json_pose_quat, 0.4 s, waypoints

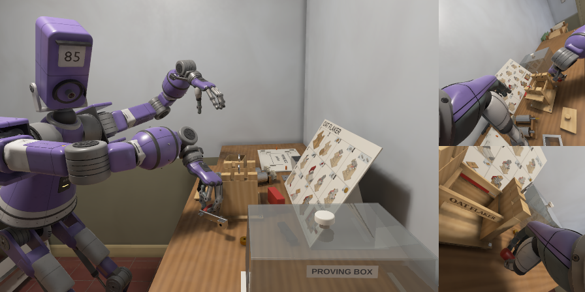R 605 7 62, -5 -24 -97, 97 -26 1, 15, tips 15 32 124, 23 64 125, 5 60 125, -10 42 56. L 489 340 318, 19 -8 -98, -89 42 -21, 96, tips 15 12 123, 21 -106 124, 4 -106 125, -13 -107 122. Base. Camera 902 -658 437, -34 91 -25, 94 34 -6
{"right": {"position": [0.605, 0.007, 0.062], "rotation": [0.080, 0.788, 0.603, -0.096], "gripper": 0.015, "thumb": [0.015, 0.032, 0.124], "index": [0.023, 0.064, 0.125], "middle": [0.005, 0.060, 0.125], "ring": [-0.010, 0.042, 0.056]}, "left": {"position": [0.489, 0.340, 0.318], "rotation": [0.058, -0.534, 0.839, -0.086], "gripper": 0.096, "thumb": [0.015, 0.012, 0.123], "index": [0.021, -0.106, 0.124], "middle": [0.004, -0.106, 0.125], "ring": [-0.013, -0.107, 0.122]}, "base": [0.000, 0.000, 0.000]}

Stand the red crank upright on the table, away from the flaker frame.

{"right": {"position": [0.604, -0.006, 0.064], "rotation": [-0.040, 0.771, 0.632, 0.066], "gripper": 0.000, "thumb": [0.019, 0.066, 0.108], "index": [0.021, 0.045, 0.118], "middle": [0.005, 0.045, 0.117], "ring": [-0.010, 0.041, 0.056]}}
